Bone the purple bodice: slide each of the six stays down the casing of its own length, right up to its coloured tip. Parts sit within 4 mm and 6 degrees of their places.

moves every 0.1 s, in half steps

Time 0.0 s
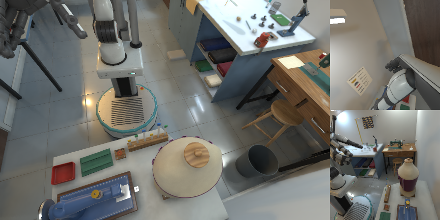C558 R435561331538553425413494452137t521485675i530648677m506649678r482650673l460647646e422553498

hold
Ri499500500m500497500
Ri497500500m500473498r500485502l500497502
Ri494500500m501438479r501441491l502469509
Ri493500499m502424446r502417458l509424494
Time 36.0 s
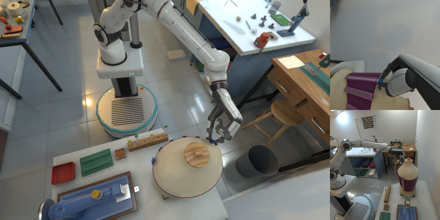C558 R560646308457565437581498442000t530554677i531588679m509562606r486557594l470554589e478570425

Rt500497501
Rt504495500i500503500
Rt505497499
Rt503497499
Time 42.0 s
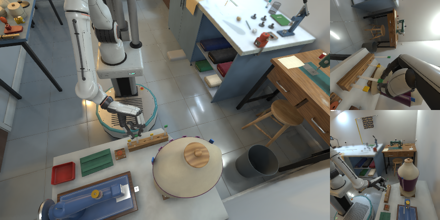C558 R478681325527568432594499535002t529551677i531586677m509562606r486557594l470554589e429555421

Rt502511498
Rt502511497
Rt502507498
Rt501503499
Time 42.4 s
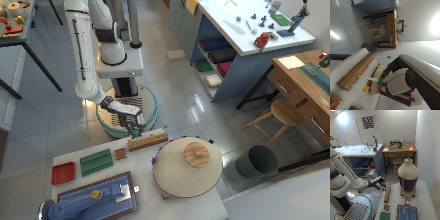C558 R478681325527568432594499535000t530553678i531587678m509562606r486557594l470554589e429555421

R498494502
R500472500
R502446500
R511422502498502502500
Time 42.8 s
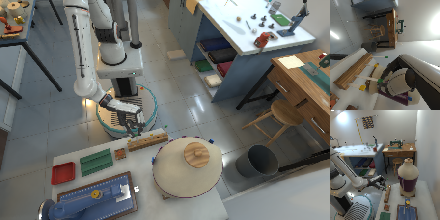C558 R478678325527568432594499535001t530552678i531586678m509562606r486557594l470554589e429553425

R521412503495504503500
R543412507491510504500
R562418512486516503500
R577420515482518504500
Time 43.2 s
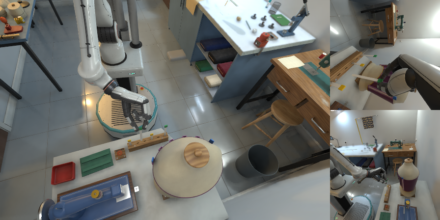C558 R487658326519565426596504528001t530552678i531586678m509562606r486557594l470554589e431547441

R582422516482518504500
R584422516484518502500
R584422516486516501500
R584422516489516498500
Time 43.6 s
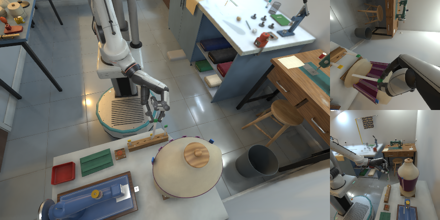C558 R504641328506556417599509514001t530552678i531586678m509562606r486557594l470554589e431545455

R583422514491518496500
R574428512493516495500
R566436510497514497500
R561438507499514496500
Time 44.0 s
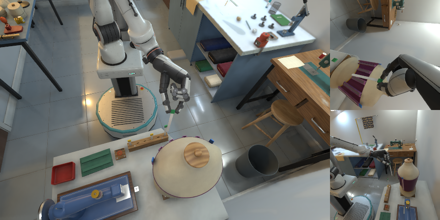C558 R520626330496552415600508500001t530552678i531586678m509562606r486557594l470554589e431545458

R557440507501512496500
R555444508503512495500
R556446502503512493500
R563446490505516493500
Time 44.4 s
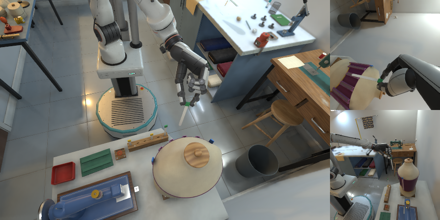C558 R532614331489554416599505490001t530552678i531586678m509562606r486557594l470554589e435545455

R560458476505516493500
R537486465
R514504462
R501504477
